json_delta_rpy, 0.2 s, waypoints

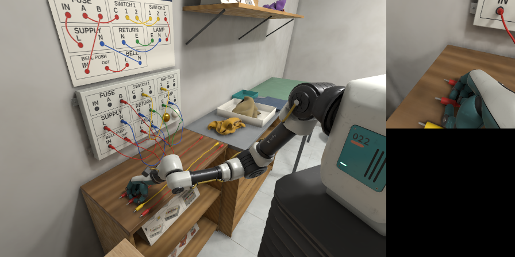R 534 -422 797, 47 26 -84, 54 -84 4, 2, tips 18 34 106, 19 58 108, 6 43 74, -10 40 66, -22 39 60. Base. Camera 498 162 1404, -31 -83 -47, -94 35 0

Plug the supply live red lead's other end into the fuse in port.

{"arm": {"position": {"x": -0.1, "y": 0.3, "z": 6.2}, "grip": 0.00, "thumb": {"thumb_x": 0.1, "thumb_y": 5.3, "thumb_z": -2.8}, "index": {"index_x": 1.0, "index_y": -6.0, "index_z": -3.0}, "middle": {"middle_x": 0.0, "middle_y": 0.0, "middle_z": -2.6}, "ring": {"ring_x": 0.0, "ring_y": 0.0, "ring_z": -2.6}, "little": {"little_x": 1.0, "little_y": 1.0, "little_z": -3.0}}}
